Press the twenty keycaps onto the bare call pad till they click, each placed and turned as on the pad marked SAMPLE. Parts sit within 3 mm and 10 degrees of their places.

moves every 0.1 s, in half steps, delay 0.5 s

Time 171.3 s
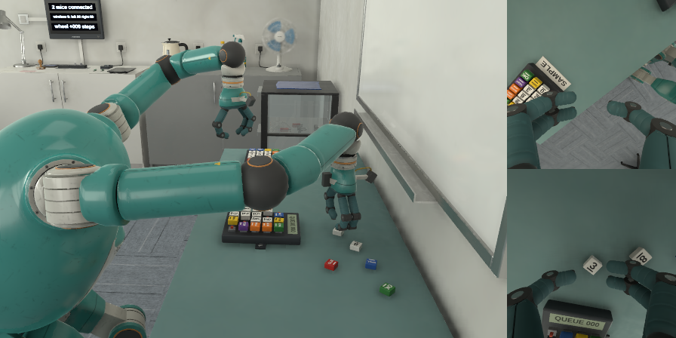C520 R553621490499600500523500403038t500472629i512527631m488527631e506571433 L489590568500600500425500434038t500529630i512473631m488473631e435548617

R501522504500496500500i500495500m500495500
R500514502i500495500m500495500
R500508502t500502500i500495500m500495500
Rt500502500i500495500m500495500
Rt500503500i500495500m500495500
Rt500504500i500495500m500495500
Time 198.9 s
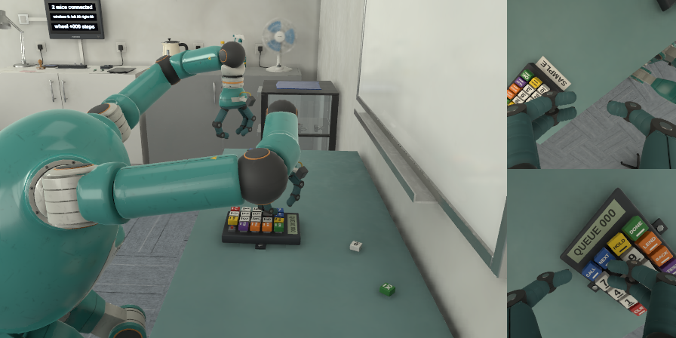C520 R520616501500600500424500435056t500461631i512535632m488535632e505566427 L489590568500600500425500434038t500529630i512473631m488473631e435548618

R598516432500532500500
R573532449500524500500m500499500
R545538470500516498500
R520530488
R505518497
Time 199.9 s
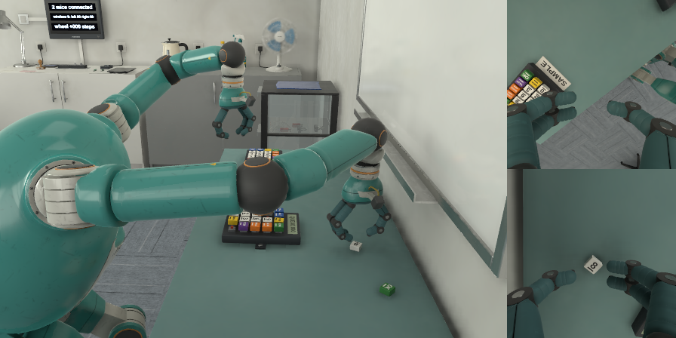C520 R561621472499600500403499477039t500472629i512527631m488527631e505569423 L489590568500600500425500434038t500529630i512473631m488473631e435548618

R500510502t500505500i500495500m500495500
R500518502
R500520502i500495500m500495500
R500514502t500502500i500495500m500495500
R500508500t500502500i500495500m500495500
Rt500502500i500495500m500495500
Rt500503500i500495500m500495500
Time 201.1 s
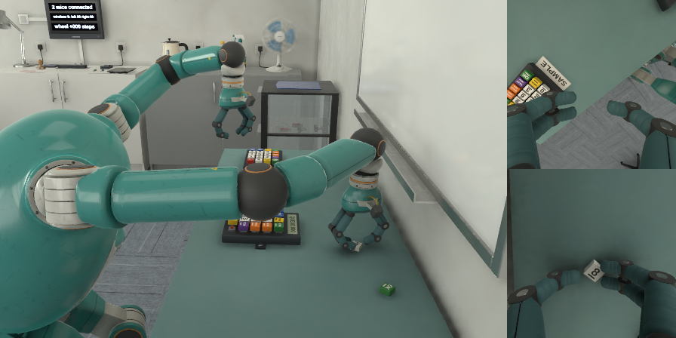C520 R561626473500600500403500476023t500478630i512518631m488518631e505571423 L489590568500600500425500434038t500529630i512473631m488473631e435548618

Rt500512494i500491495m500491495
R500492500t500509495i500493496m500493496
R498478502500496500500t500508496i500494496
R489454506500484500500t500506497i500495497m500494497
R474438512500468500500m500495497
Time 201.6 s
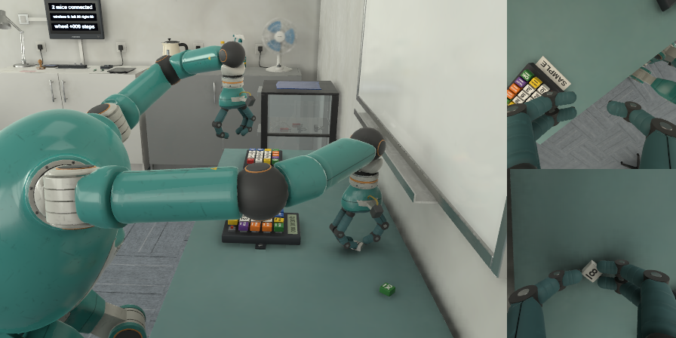C520 R561625473500600500403500476018t500479630i512514631m488515631e505571423 L489590568500600500425500434038t500529630i512473631m488473631e435548618

R455444520498446500500i500496498m500496498
R440462527498428500500t500505498
R432480533500420500500
R428494534500416502500t500504498
R426502535498416502500
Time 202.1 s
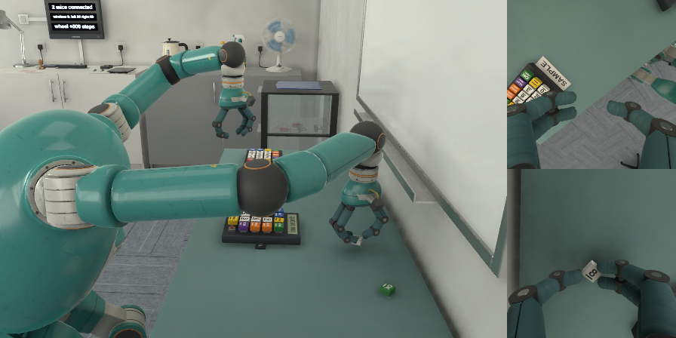C520 R560620473500600500404500471018t500480629i512515631m488515631e505569423 L489590568500600500425500434038t500529630i512473631m488473631e435548618

R426500535500416500500
R426500535500416502500i500497498e500496500
R426500535498416502500
R426500537498416502500m500497498
R428502534500418502500
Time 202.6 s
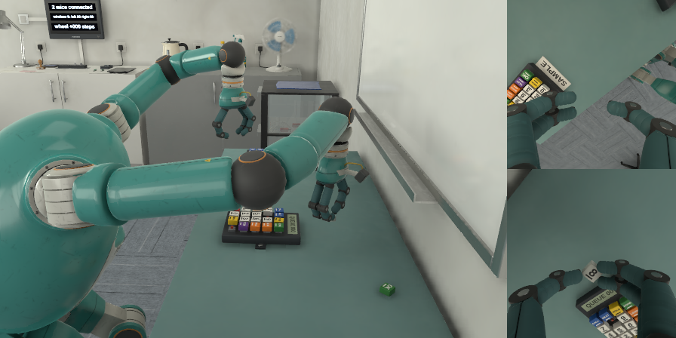C520 R544611481500600500442500419018t500480630i512515631m488515631e504565419 L489590568500600500425500434038t500529630i512473631m488473631e435548618

R435506531500422502500
R446510526500432500500
R465510518500454500500
R481508508500476502500
R493506504500490502500
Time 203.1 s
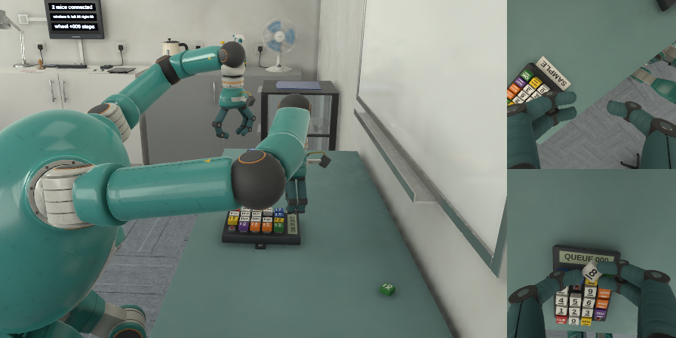C520 R523611490500600499518499402018t500480630i512515631m488515631e504565420 L489590568500600500425500434038t500529630i512473631m488473631e435548618

hold
hold
hold
hold
R502510500500502500500
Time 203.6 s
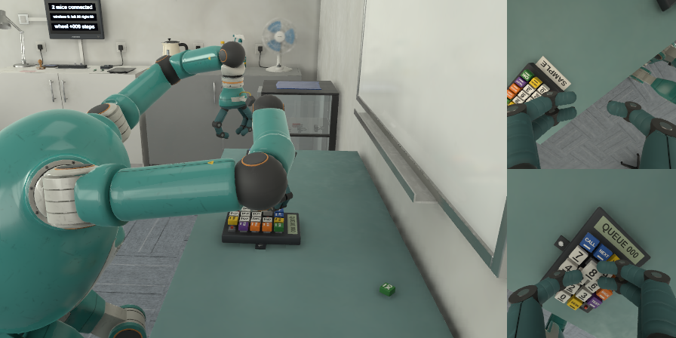C520 R511613496500600500566500425018t500480630i512515630m488515630e505567423 L489590568500600500425500434038t500529630i512473631m488473631e435548618

R503522497500504500500
R502522498
R502514500
hold
hold
hold
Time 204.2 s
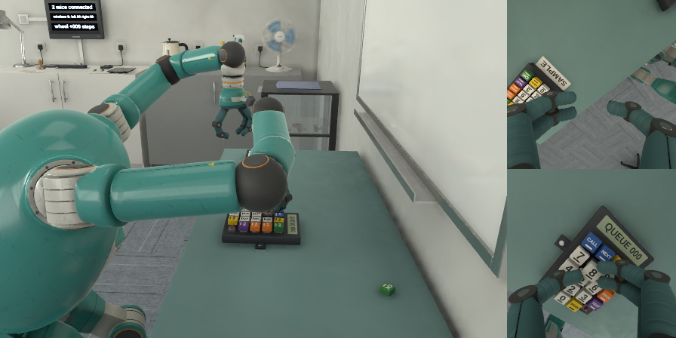C520 R511615496500600500565500424018t500480630i512515630m488515630e505567423 L489590568500600500425500434038t500529630i512473631m488473631e435548618

Rt500502499i500498499m500498499
Rt500500499i500499500m500499500
R500498500t500498500i500502500m500502500
R500494498
R502492498t500499500i500503500
Rt500502500
Rm500501500
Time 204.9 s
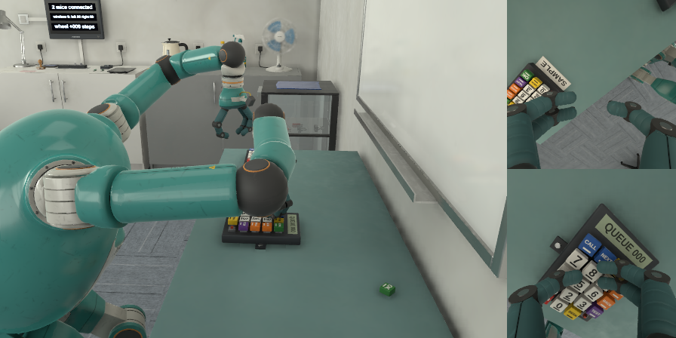C520 R511618496500600500565500424018t500480629i512515630m488515630e505569423 L489590568500600500425500434038t500529630i512473631m488473631e435548618

hold
Rt500501500
Rt500505500i500495500m500495500
Rt500505500
Rt500505500i500495500m500495500
Rt500503500i500496500m500496500
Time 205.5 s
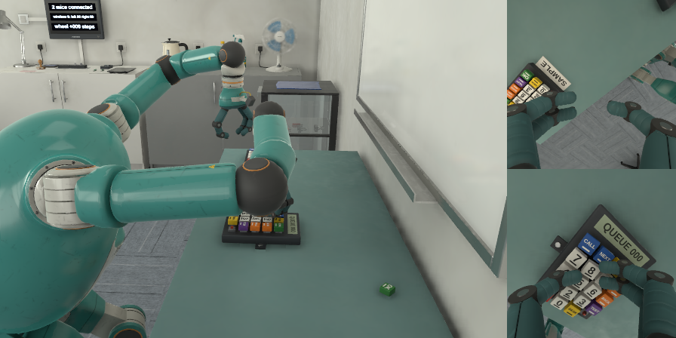C520 R511617496500600500565500424020t500480629i512518631m488517630e505569422 L489590568500600500425500434038t500529630i512473631m488473631e435548618

Rt500503500
Rt500501499i500498499m500498499
Rt500502500i500499500m500499500
Rt500502499i500498499m500498499
R500504500t500501500i500500501m500500501
R500510500
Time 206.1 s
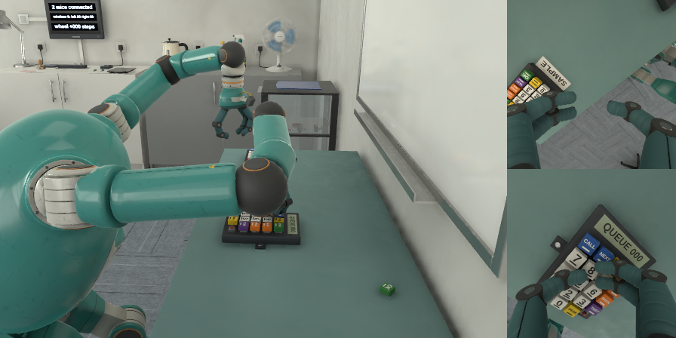C520 R511617496500600500565500424008t500487629i512511631m488511630e505569422 L489590568500600500425500434038t500529630i512473631m488473631e435548618

R500518500
R500522500
R500524500t500500501
R500524498i500501501
Rt500499502m500501502
Rm500502502
Ri500502502
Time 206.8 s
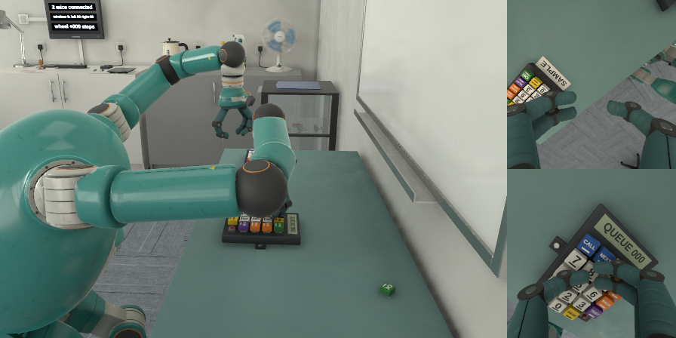C520 R511618496500600501565500424004t500489628i512510630m488510629e505570422 L489590568500600500425500434038t500529630i512473631m488473631e435548618

R500514500t500497502i500503502m500503502e500498498
R500498500t500491502i500509502m500509502
R503488495t500485503i500514502m500514502
R508484490500496500500t500485502i500515501m500515501
R521484475500490500500t500490501
R541482452500480500500
R558486430500472500500
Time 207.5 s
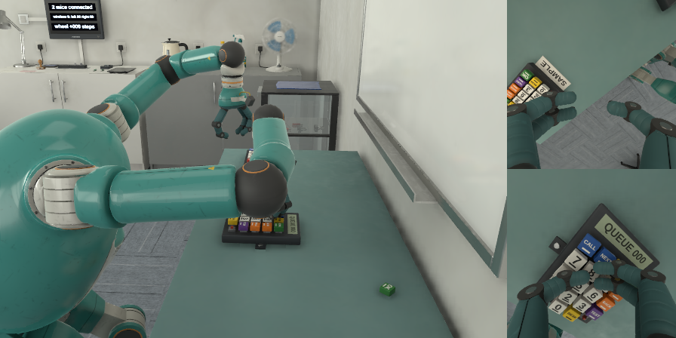C520 R511618496500600501565500424004t500489628i512510629m488510629e505569422 L489590568500600500425500434038t500529630i512473631m488473631e435548618

R570494415498468500500t500500499
R576498408498466500500
R578498407500466500500
R576500408500466500500
R578500407500466500500
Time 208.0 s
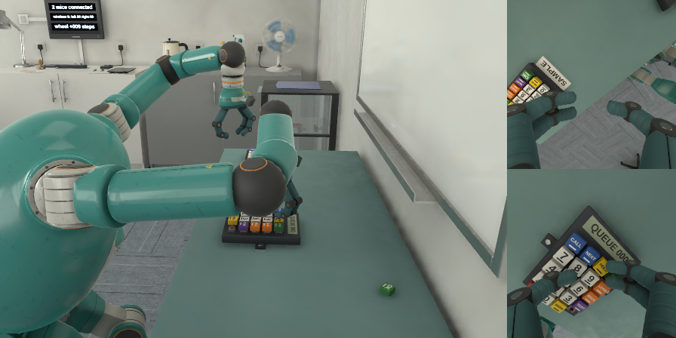C520 R518614488500600500573500432038t500472630i512527631m488527631e503567414 L489590568500600500425500434038t500529630i512473631m488473631e435548618

R578500405500464500500
R578500407498464498500
R577502410498466498500
R573504412500466500500
R563516423500468498500
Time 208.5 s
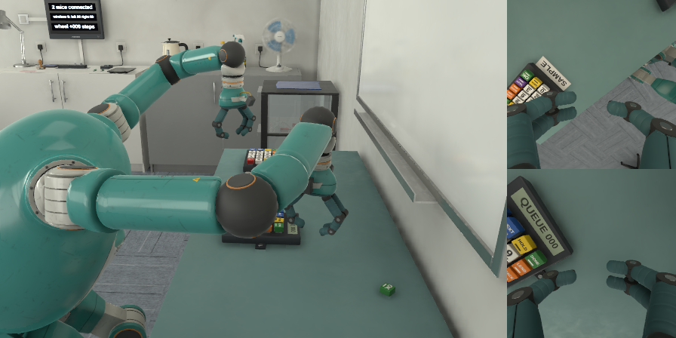C520 R539614463499600500590501457038t500472629i512527631m488527631e499569401 L489590568500600500425500434038t500529630i512473631m488473631e435548618

R547532445498476492500
R528538467498484492500
R513530485499492494500
R503516497
hold
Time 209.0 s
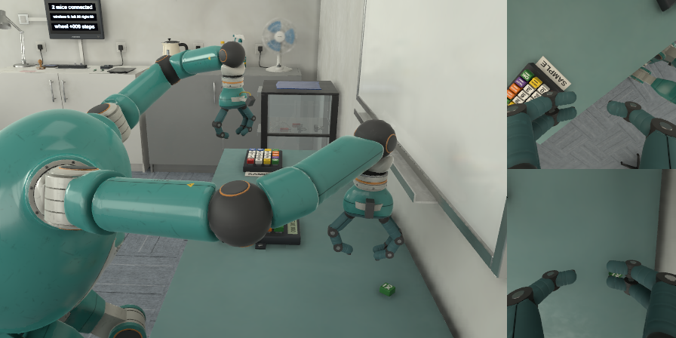C520 R558614441499600501599501485038t500472629i512527631m488527631e498569399 L489590568500600500425500434038t500529630i512473631m488473631e435548618

R500502500
hold
hold
hold
R500510502t500505500i500495500m500495500e500496500
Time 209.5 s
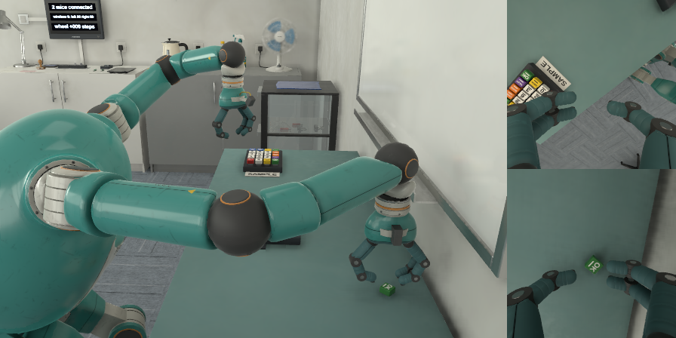C520 R565621432503600500600497498038t500472629i512527631m488527631e497572397 L489590568500600500425500434038t500529630i512473631m488473631e435548618

R503520503500500498500
R502520502i500495500m500495500
R500514500t500503500i500495500m500495500
R500508500i500495500m500495500
Rt500502500i500495500m500495500
Rt500503500i500495500m500495500
Rt500504500i500495500m500495500
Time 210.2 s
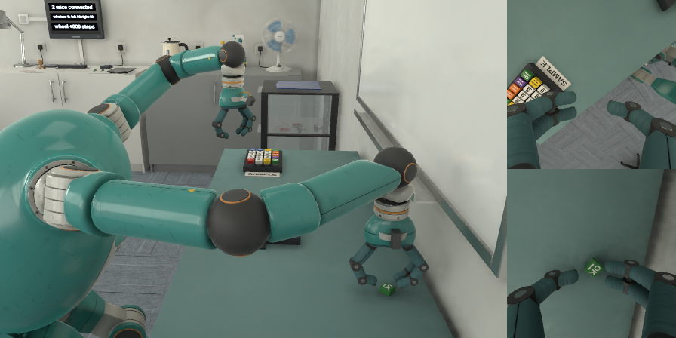C520 R565624432504600500600496498031t500475629i512524631m488524631e497572397 L489590568500600500425500434038t500529630i512473631m488473631e435548618

Rt500504500i500495500m500495500
Rt500501499i500498499m500498499
Rt500506496i500494496m500495496
Rt500511493i500491494m500491494
R498498500
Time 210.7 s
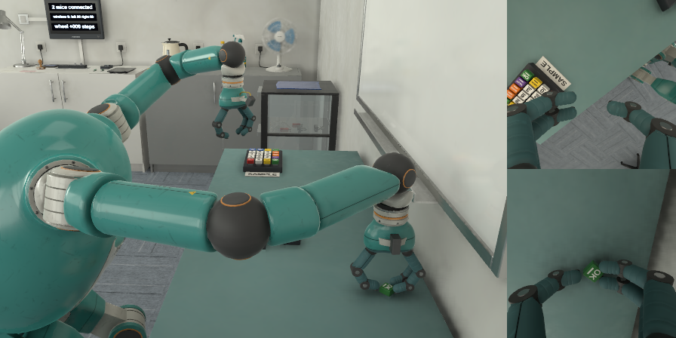C520 R565626432504600500600495498020t500479630i512516631m488516631e497573397 L489590568500600500425500434038t500529630i512473631m488473631e435548618

R498490500t500509495i500492495m500493496
R497478503500498502500t500507496i500493496
R484454512499494506500t500506497i500494497m500494497
R465438526500488508500t500505497i500495497m500495497
R436442545499480506500
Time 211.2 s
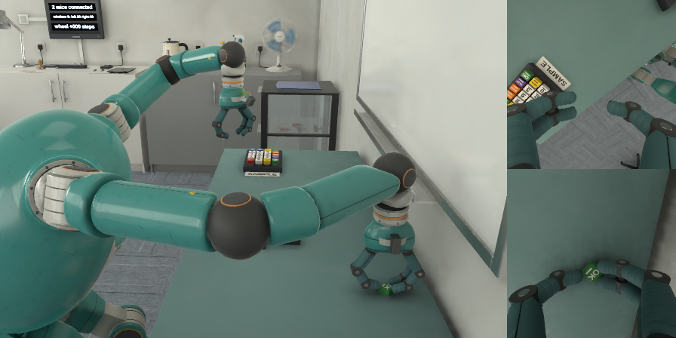C520 R565626432504600500600496498018t500480629i512515631m488515631e497573397 L489590568500600500425500434038t500529630i512473631m488473631e435548618

R409460561500474502500t500504498m500496498
R396480570500472500500i500496498
R389496575500470502500
R388502578500470502500
R388502578500470502500
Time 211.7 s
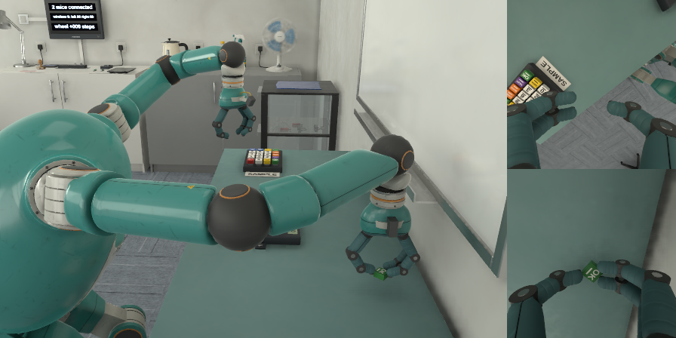C520 R561617435501600500600499503018t500480629i512515631m488515631e497569398 L489590568500600500425500434038t500529630i512473631m488473631e435548618

R388500578500470502500e510494516
R388502580500470502500t500503499e517492529
R388502580500470502500e523496542
R390504577500470502500m500497498e528496553
R400506569500470502500
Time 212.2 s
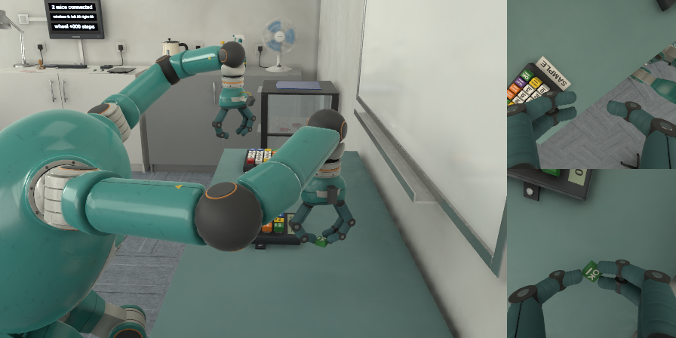C520 R534611454501600499596499529018t500480629i512515631m488515631e494567392 L489590568500600500425500434038t500529630i512473631m488473631e435548618

R416510557500474502500
R445510539502484502500
R472508520502492502500
R489506506
hold
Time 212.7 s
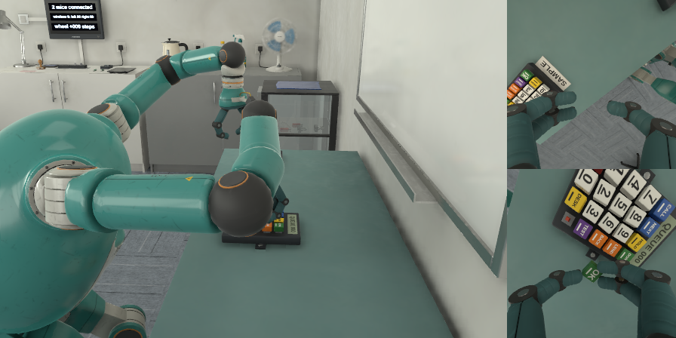C520 R503611475501600499584500555018t500480629i512515631m488515631e499566402 L489590568500600500425500434038t500529630i512473631m488473631e435548618

hold
hold
hold
R500510502
R500520502
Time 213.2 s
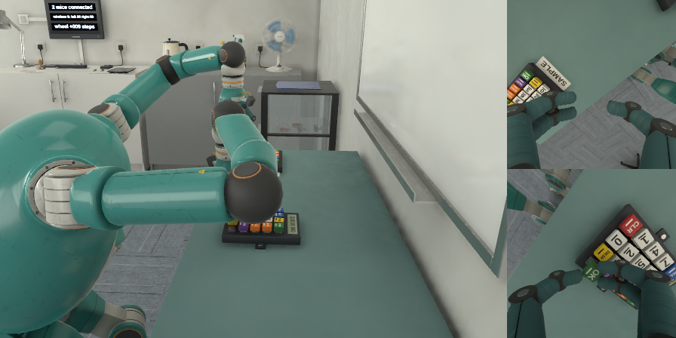C520 R490613484500600500575500566018t500480629i512515631m488515630e502566411 L489590568500600500425500434038t500529630i512473631m488473631e435548618

R500520500
R500514500
R500508500
hold
hold
Rt500503499i500497498m500498499
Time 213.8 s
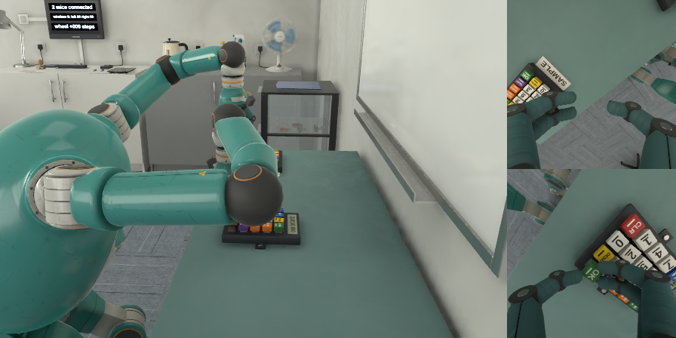C520 R490616484500600500575500566018t500480629i512515631m488515630e502568411 L489590568500600500425500434038t500529630i512473631m488473631e435548618

Rt500501500i500499500m500499500
Rt500499500i500501500m500501500
R502496500
R504492501
R502492502i500502500m500502500
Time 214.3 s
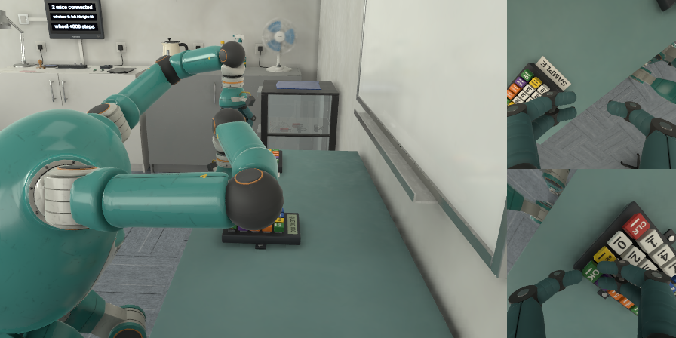C520 R490618484500600500575500566018t500480629i512515631m488515630e503569411 L489590568500600500425500434038t500529630i512473631m488473631e435548618

Rt500501500i500502500
Rt500502500
hold
hold
R500496500
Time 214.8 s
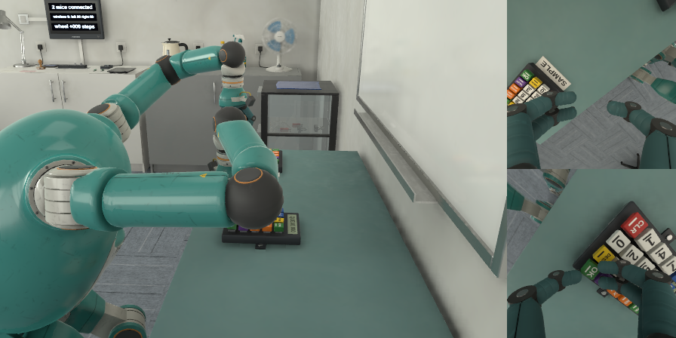C520 R490616484500600500575500566021t500479630i512516631m488516630e503568411 L489590568500600500425500434038t500529630i512473631m488473631e435548618

R500492500
hold
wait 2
Rt500505500i500495500m500495500
hold
Rt500505500i500495500m500495500
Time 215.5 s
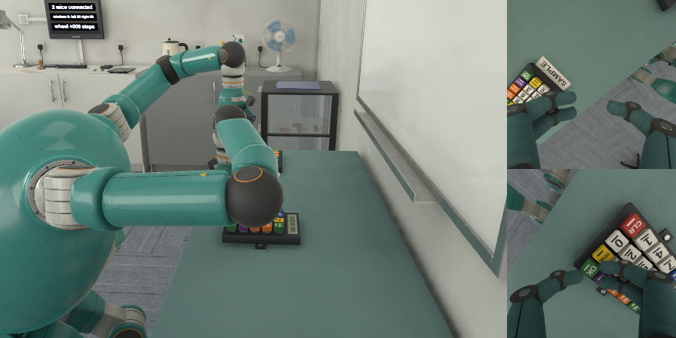C520 R490615484500600500575500566020t500481629i512518631m488518631e502568411 L489590568500600500425500434038t500529630i512473631m488473631e435548618

Rt500500499i500499499m500499499
Rt500504498i500496498m500497498
Rt500499500i500499500m500499500
Rt500503499i500496499m500497499
Rt500499501i500501501m500501501
R500502500t500500501m500501501
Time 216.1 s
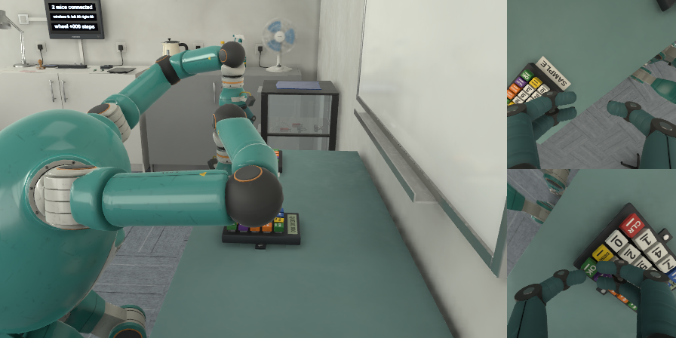C520 R490615484500600500575500566010t500486629i512512630m488512630e502568411 L489590568500600500425500434038t500529630i512473631m488473631e435548618

R502506500t500500501m500501501
R500510500
R500510500
R500508500
hold
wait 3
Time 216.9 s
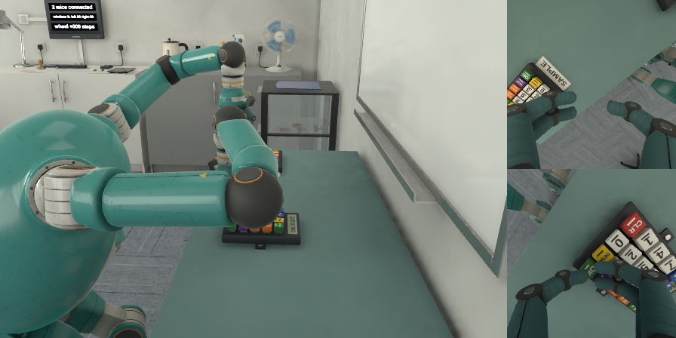C520 R490617484500600500575500566008t500487629i512512631m488512630e503569411 L489590568500600500425500434038t500529630i512473631m488473631e435548618

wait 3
R500498500t500493501i500506500m500506500
R500494500t500491501i500508500
R500494502t500494500i500506500
Rt500498500i500502500
R500498500t500501499
Rt500501500i500499500
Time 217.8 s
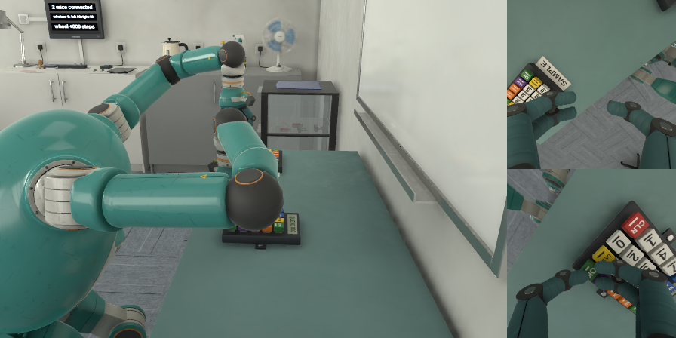C520 R490617484500600500575500566010t500486629i512513631m488513630e503569411 L489590568500600500425500434038t500529630i512473631m488473631e435548618

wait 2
Rt500505500i500495500m500495500
hold
Ri500495500m500495500
Rt500503500i500496500m500496500
Rt500499500i500499500m500499500
Rt500502498i500497499m500497499
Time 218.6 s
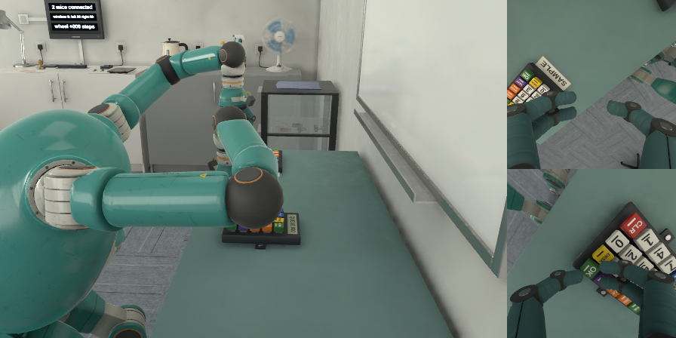C520 R490616484500600500575500566020t500481630i512518631m488518630e503569411 L489590568500600500425500434038t500529630i512473631m488473631e435548618

Rt500502500i500499500m500499500
Rt500503499i500498499m500498499
Rt500505498i500495498m500496498
Rt500501500i500499500m500499500
R500504500t500499501i500501501m500501501
R500512500
R500518500t500499501
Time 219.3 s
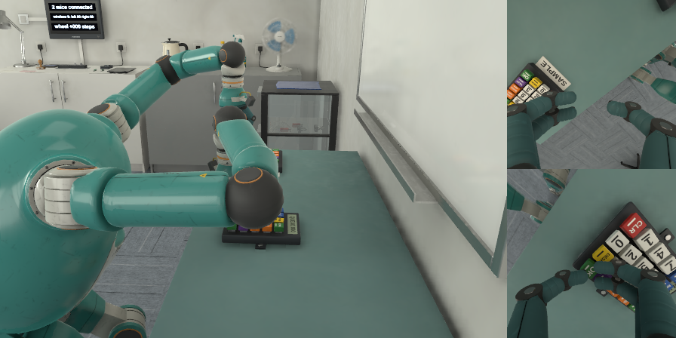C520 R490616484500600500575500566006t500487629i512511630m488511630e503569411 L489590568500600500425500434038t500529630i512473631m488473631e435548618

R500522500
R500524500
Rt500500502
Rt500499502i500502502m500502502
Rt500501501i500500501m500500501
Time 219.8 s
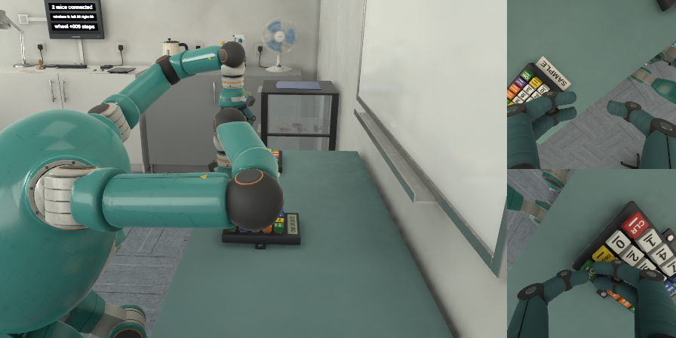C520 R490618484500600500575500566004t500488629i512510630m488510630e503569411 L489590568500600500425500434038t500529630i512473631m488473631e435548618

Rt500503500i500499500m500498500
R500512500t500501502i500501503m500501503
R500498498t500487512i500512510m500512510
R498486498t500472517i500528516m500528516e498486502
R500482500t500465515i500533514m500533514e498484502
R506470501t500463510i500531509m500531509e498482502
R517442504t500480503i500526504m500527504e498468509 Le500500500
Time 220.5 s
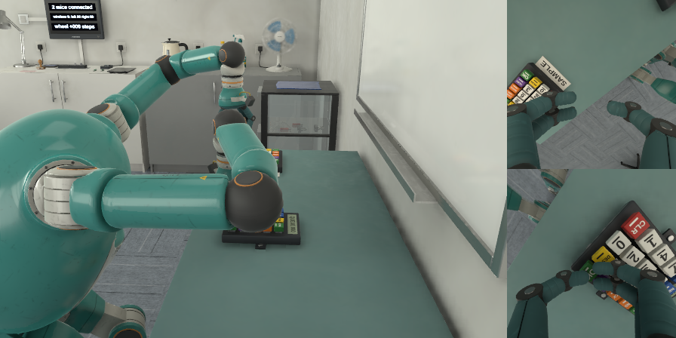C520 R490618484501600501575499566003t500489627i512509628m488509628e503570411 L489590568500600500425500434038t500529630i512473631m488473631e435548618

R533410511t500494501i500514502m500514502e495450515
R550394516i500503501m500502501e488426521
R559404518t500503499i500497500e484422522
R557432516i500496500m500496500e487440523
R544460515t500501500e490458521
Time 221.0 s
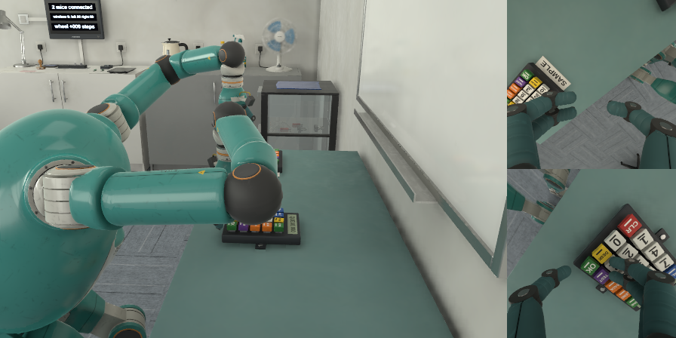C520 R491611484500600500575500566074t500452645i512543646m488543646e502564412 L489590568500600500425500434038t500529630i512473631m488473631e435548618

R526484509e494478511
R513496503e497490505
hold
hold
hold
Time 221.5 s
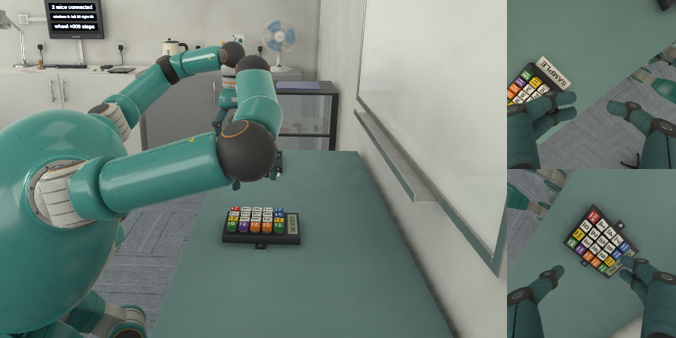C520 R504590488500600500575500566080t500451645i512549646m488549647e499550416 L489590568500600500425500434038t500529630i512473631m488473631e435548618

hold
hold
hold
hold
hold
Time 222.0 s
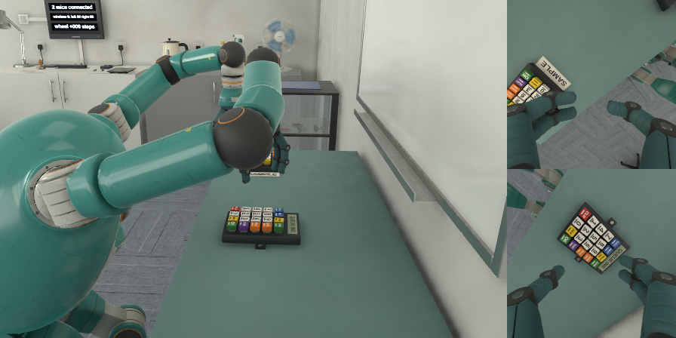C520 R508587489500600500575500566079t500451646i512548646m488548647e499547417 L489590568500600500425500434038t500529630i512473631m488473631e435548618

hold
hold
hold
hold
hold
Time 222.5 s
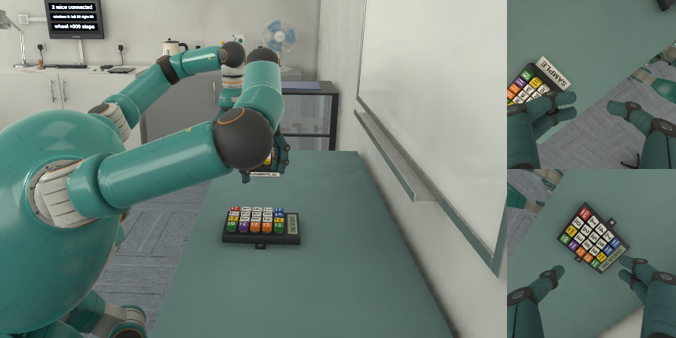C520 R508587489500600500575500566079t500451646i512548646m488548647e499547417 L489590568500600500425500434038t500529630i512473631m488473631e435548618

done
